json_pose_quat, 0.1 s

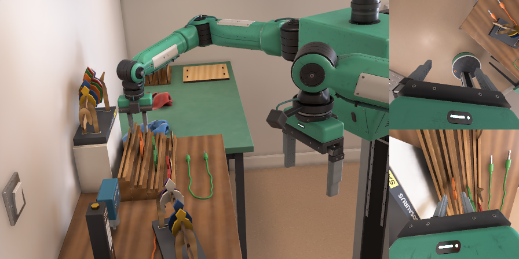R 556 -492 153, -1 0 -100, -89 46 1, 34. L 528 346 375, 0 -1 -100, -1 -100 1, 110. Camera 1055 950 852, -40 -81 -43, -88 47 -7
{"right": {"position": [0.556, -0.492, 0.153], "rotation": [0.003, 0.521, -0.854, -0.002], "gripper": 0.034}, "left": {"position": [0.528, 0.346, 0.375], "rotation": [0.005, 1.000, -0.004, 0.000], "gripper": 0.110}}

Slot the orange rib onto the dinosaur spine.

{"right": {"position": [0.556, -0.493, 0.141], "rotation": [0.003, 0.521, -0.854, -0.001]}, "left": {"position": [0.528, 0.347, 0.374], "rotation": [0.006, 1.000, -0.004, 0.001]}}
